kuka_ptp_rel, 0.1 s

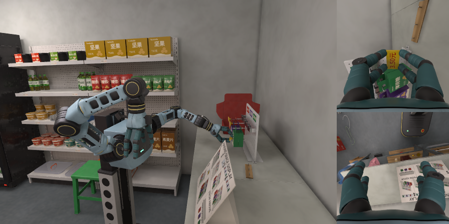R joints 20 138 11 98 -37 111 104, 301 -365 398, 0 0 -100, 0 100 0, 112, tips 19 -66 131, 19 66 131, -19 66 131, -19 -66 131. L joints 106 80 -105 125 35 -55 71, 577 329 196, 89 9 -45, -45 -5 -89, 23, tips 19 19 131, 19 -19 131, -19 -20 131, -19 19 131. Torso joints 639. Base. Camera 650 -961 701, -35 90 -25, 93 35 -4

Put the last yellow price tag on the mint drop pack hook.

R: PTP_REL {A1 -0.36, A2 0.03, A3 0.04, A4 -0.20, A5 -0.06, A6 -0.11, A7 -0.11}
L: PTP_REL {A1 -0.07, A2 -0.29, A3 -0.03, A4 -0.30, A5 0.01, A6 0.05, A7 0.04}
L: GRIP(7.8)
SET_base({forward -23.0, left 7.5, turn_left 1.19})
